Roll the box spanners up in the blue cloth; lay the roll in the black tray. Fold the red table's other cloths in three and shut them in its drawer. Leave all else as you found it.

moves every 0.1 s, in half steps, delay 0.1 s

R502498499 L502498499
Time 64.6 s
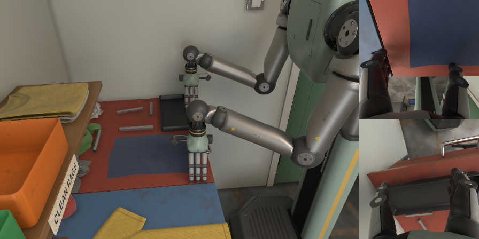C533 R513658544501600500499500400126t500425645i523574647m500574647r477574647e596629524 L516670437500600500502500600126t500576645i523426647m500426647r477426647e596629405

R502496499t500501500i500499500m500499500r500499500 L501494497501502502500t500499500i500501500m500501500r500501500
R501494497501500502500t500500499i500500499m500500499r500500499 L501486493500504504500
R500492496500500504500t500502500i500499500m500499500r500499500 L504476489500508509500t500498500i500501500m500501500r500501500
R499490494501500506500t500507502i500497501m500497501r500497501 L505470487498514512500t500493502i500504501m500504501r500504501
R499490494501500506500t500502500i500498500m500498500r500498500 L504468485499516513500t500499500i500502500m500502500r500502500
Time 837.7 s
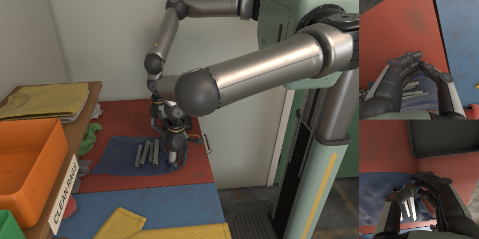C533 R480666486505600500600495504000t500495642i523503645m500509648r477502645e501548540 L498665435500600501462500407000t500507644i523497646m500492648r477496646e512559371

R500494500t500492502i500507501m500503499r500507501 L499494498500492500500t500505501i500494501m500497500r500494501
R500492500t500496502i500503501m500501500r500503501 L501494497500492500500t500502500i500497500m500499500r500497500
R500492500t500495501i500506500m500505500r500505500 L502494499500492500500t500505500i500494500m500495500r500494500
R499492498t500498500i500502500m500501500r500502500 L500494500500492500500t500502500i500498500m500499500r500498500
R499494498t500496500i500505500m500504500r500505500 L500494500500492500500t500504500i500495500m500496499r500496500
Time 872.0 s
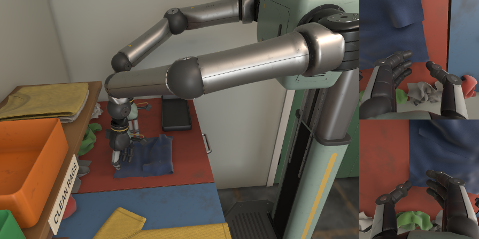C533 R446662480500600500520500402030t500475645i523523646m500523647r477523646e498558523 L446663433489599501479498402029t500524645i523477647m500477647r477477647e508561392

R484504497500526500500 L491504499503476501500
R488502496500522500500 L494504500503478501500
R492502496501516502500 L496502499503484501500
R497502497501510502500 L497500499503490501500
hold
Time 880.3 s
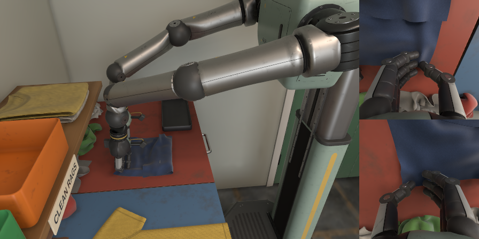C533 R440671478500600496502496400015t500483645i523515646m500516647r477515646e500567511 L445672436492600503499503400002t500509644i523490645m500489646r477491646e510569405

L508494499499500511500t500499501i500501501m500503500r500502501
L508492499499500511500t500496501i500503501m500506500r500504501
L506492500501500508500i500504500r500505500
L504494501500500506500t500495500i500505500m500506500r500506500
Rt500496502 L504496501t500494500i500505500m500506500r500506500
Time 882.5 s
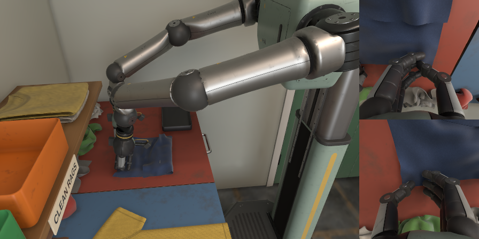C533 R439671478500600496502496400015t500483645i523515646m500516647r477515646e500566511 L446671436482598503498503400000t500502643i523504643m500491649r477506643e510568391

Li500501500
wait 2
R505502503t500497501 L502494499t500505502i500491504m500505498r500489505
R505500503 L504492499499500498500
R505498503 L504490499t500505501m500504498
R505494503t500496500i500501500r500501500 L504490501501500497500r500496501
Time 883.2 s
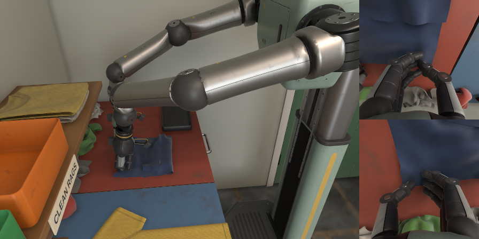C533 R439671478500600496502496400015t500482645i523515646m500516647r477515646e500566511 L446670436483599503498502400000t500506645i523498646m500491649r477499646e510568391

R507492502 L504492499t500503499i500497500m500502498r500496500
R506492500t500498500i500502500m500502500r500502500 L504494499499500498500t500501499i500498500r500498499
R506494500t500501499 L504494499t500504500i500495500m500498499r500495500
R505494503t500500499i500503501m500503500r500503501 L504496499t500502500i500497500m500500499r500497500
Lt500505500i500494500m500496499r500494500
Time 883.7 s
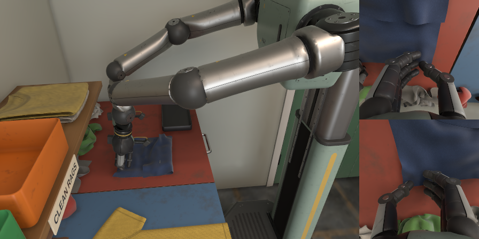C533 R440670479500600495502495400020t500480645i523517646m500517647r477517646e500565514 L446669436485599503499503400000t500509644i523493646m500491647r477493646e510567391

R505496503502500499500t500499500i500502500m500502500r500503500 L504498499t500502500i500497500m500499499r500498500
Ri500502500m500502500 Lt500505500i500495500m500496499r500495500
R506496500t500498501 L503496497t500502500i500498500m500498500r500498500
Rt500498500i500502500m500502500r500502500 L505496496t500505500i500495500m500495500r500494500
R507496502501500502500 Lt500502500i500498500m500498500r500497500
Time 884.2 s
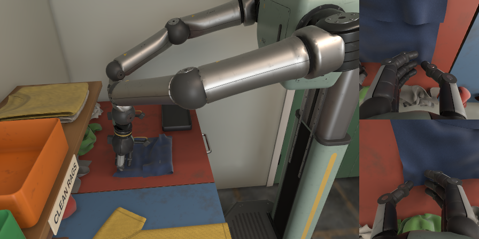C533 R440669479500600496502496400023t500479645i523520647m500520647r477520647e500565513 L446668435485599503499502400007t500513644i523488646m500488646r477489646e510567391

Rt500497500i500503500m500502500r500503500 Lt500505500i500495500m500495500r500495500
R505496503t500499500i500501500r500501500 Lt500502500i500498500m500498500r500498500
Rt500498500i500502500m500502500r500502500 L504496499t500505500i500495500m500495500r500495500
R504498501502500499500 Lt500508500i500493500m500493500r500493500
R504498501 Li500493500m500493500
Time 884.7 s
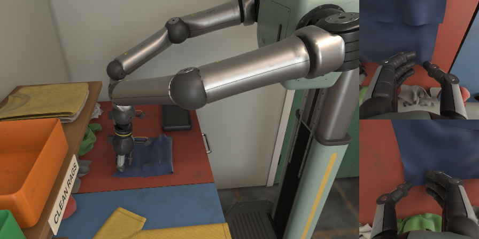C533 R440669479500600497502497400028t500476645i523522647m500522647r477522647e500565515 L446668435485599503499502400017t500518645i523483646m500483646r477483646e510567390

hold
hold
Lr500499500
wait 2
L502502499
R502500499 L502504499
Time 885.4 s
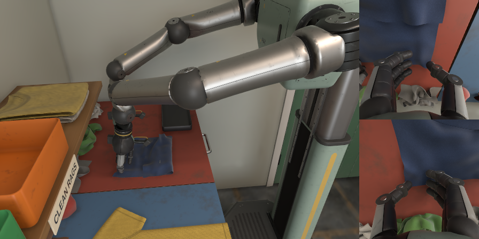C533 R440669479500600497502497400029t500476645i523523647m500523647r477523647e500565514 L446668435485599503499502400030t500525645i523477646m500477646r477477646e510567391

R500502500 L502506499499500498500
R500502500 L500506500
R502502499 L500506500501500497500
R503504501 L502506499501500497500
R503502501 L502504499
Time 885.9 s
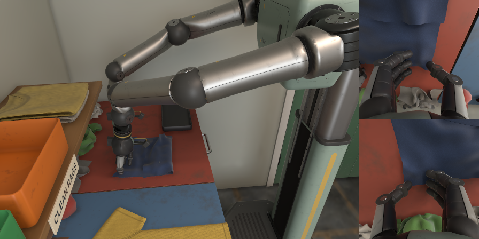C533 R439670479500600497502497400029t500476645i523523647m500523647r477523647e500566511 L446670435486599503499503400030t500525645i523477646m500477646r477477646e510568393

R503500501 L502504499499500498500
hold
R504498501
R504498501
hold
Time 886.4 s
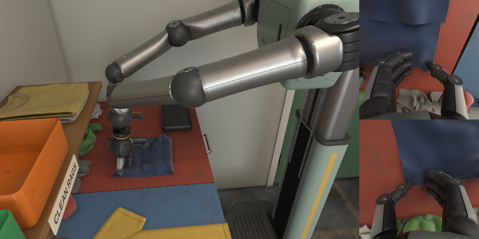C533 R439671479500600497502497400029t500476645i523523647m500523647r477523647e500566510 L446671435488599503499503400030t500525645i523477646m500477646r477477646e510569395

hold
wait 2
R506496500
hold
R507496502
hold
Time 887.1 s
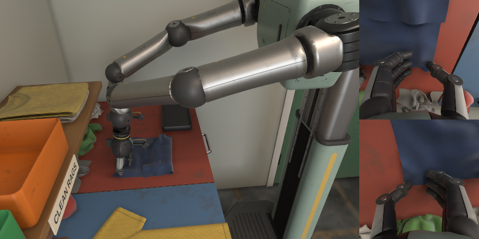C533 R439671479500600497502497400029t500476645i523523647m500523647r477523647e500566510 L445671435488599503499503400030t500525645i523477646m500477646r477477646e510568395

hold
hold
L504500499
L504504499
L504506501
L503504501
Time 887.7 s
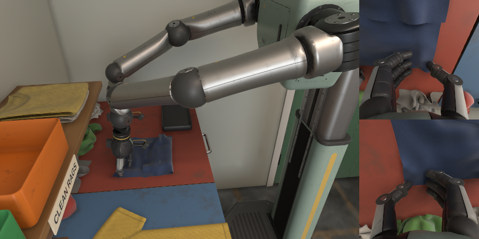C533 R439671479500600497502497400029t500476645i523523647m500523647r477523647e500566510 L445672435488599503499503400030t500525645i523478646m500477646r477477646e510569396

L504506499i500499501
Li500498501
Lt500494498i500501500m500503499r500503499
Lt500488496i500505499m500506498r500506498
Lt500484495i500507499m500508498r500508498
Lt500487496i500507499m500507499r500507499
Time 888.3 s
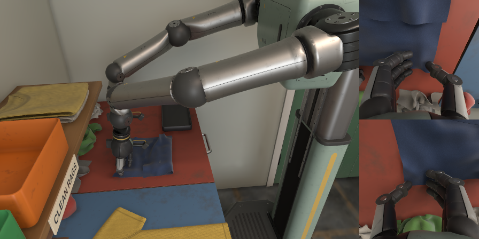C533 R439671479500600497502497400029t500476645i523523647m500523647r477523647e500566510 L445672436488599503499503400024t500521643i523479645m500479645r477480646e510569396

L504498499500500500500t500491497i500506499m500506499r500506499
Lt500493498i500506499m500505499r500505499
Lt500495499i500505500m500505500r500505500
Lt500496500i500505500m500504500r500504500
Lt500496500i500504500m500504500r500504500
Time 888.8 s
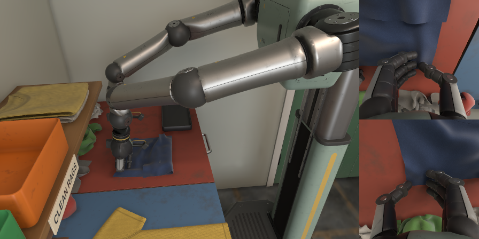C533 R439671479500600497502497400029t500476645i523523647m500523647r477523647e500566510 L445673435488599503499503400000t500506639i523488644m500488644r477489644e510569396

Li500504500m500504500r500504500
Lt500501502i500501501m500501501r500501501
R504500501 Lt500507504i500497502m500499501r500497502
R504504501 Li500497502
R506504500 Lr500498501
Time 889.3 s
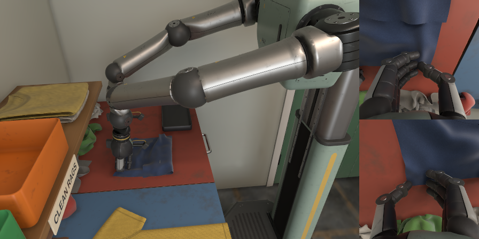C533 R439671479500600497502497400029t500476645i523523647m500523647r477523647e500566510 L445672435488599503499503400000t500506641i523491644m500490646r477492645e510569396

R506506500 Li500498501
hold
Lt500502501
Rt500499501 Li500498501m500499501
Rt500500501i500498500m500498500r500498500 Lr500499500
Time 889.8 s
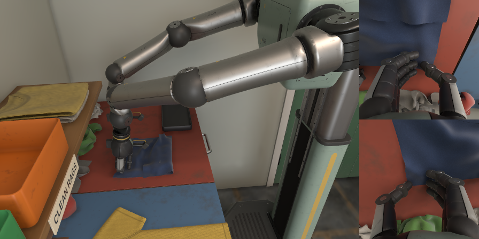C533 R439671480500600498502498400029t500476644i523523647m500523647r477523647e500567509 L445672435488599503499503400005t500512644i523491645m500489646r477490646e510569396

Rt500502500
Rt500508498i500495499m500494499r500495499
Rt500514496i500492498m500492498r500492498 Lt500501501
Rt500515495i500492497m500492497r500492497
Rt500512496i500493498m500493498r500493498
Rt500505499
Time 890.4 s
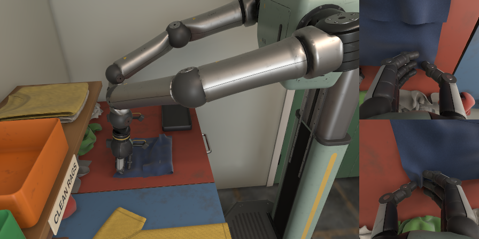C533 R439672479500600497502497400006t500490640i523514644m500514644r477514644e500567509 L445672435488599503499503400007t500513645i523490645m500488647r477489646e510569396

R505502503t500499502i500499501m500499501r500499501
Rt500496503
R505504503t500495503i500501502m500501502r500501502
Rt500496502
Rt500496502
Rt500496502r500502501
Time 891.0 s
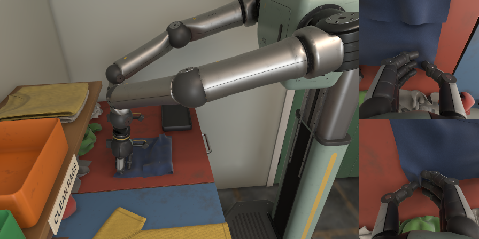C533 R439672479500600497502497400006t500488642i523512645m500512645r477512645e501567509 L446672435488599503499503400007t500513645i523490645m500488647r477489646e510569396

Rt500495502i500502501m500502501
R505506503t500494502i500504501m500504501r500504501
Rt500493502i500505501m500505501r500505501
R505504503t500493502i500505501r500505501
Rt500492503i500505502m500505502r500505501
Rt500495502i500502501m500501501r500501500
Rt500499501i500500501r500499500
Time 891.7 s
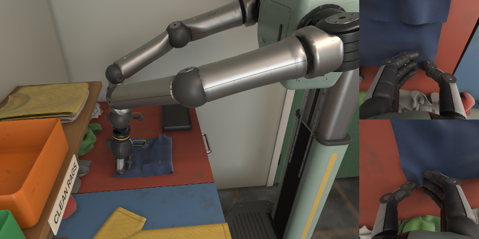C533 R439671479500600497502497400013t500485643i523516646m500516646r477517646e500567508 L445672435488599503499503400007t500513645i523490645m500488647r477489646e510569397

Rt500505499i500497499m500498499r500495499
Rt500509496i500495498m500496498r500493498
Rt500511496i500494498m500494498r500493498
Rt500511496i500494499m500494499r500494498
Ri500495499m500495499
Rt500506498i500495499m500495499r500496499
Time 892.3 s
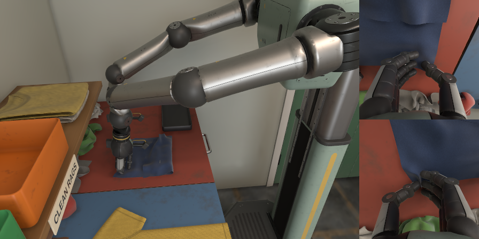C533 R439672479500600497502497400000t500494640i523511644m500511644r477509644e501567508 L445672435488599503499503400007t500513645i523490645m500488647r477489646e510569396

R505504503m500494499
Rt500506498r500497500
R505506503t500505498i500498500
Rt500504499m500495500r500500501
Rt500505498i500498500m500494499r500499500
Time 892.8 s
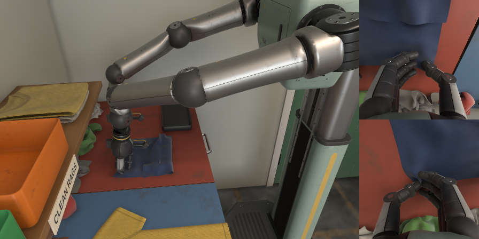C533 R439672479500600497502497400000t500495641i523507644m500512644r477505644e501568508 L446672435488599503499503400007t500513645i523490646m500488647r477489646e510569396

Rt500507497i500497499m500493499
R508504504r500498499
Rt500508496i500497499m500492498r500498499
R505506503i500497499m500492498
hold
